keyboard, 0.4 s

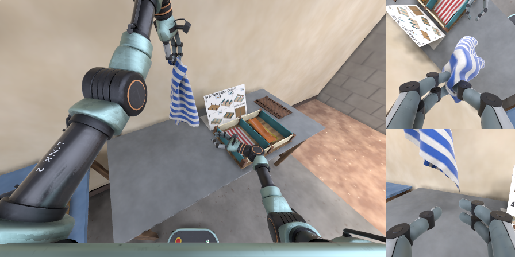R 133 613 477, -80 16 58, 59 0 81, 26, tips 0 -22 146, 12 21 147, -12 21 147. L -71 204 562, 13 96 25, -35 28 -89, 0, tips 0 7 145, 12 -7 145, -12 -4 147. Base. Head 0 48. Camera 852, 0 74 67, 100 0 0

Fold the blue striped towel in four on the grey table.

R> a7 r2 w7 i1 e1 j1 L> a2 r12 i1 e3 j1
